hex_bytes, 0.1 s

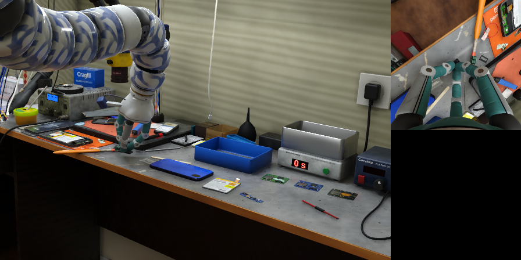R -163 386 1264, -28 93 22, 17 -18 97, 3, tips 0 -11 147, 6 4 145, -9 7 147. Camera 421, 1 26 97, 100 -4 0

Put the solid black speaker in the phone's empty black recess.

85D8287C77CD7F48C7FFF800800800800800800800800800
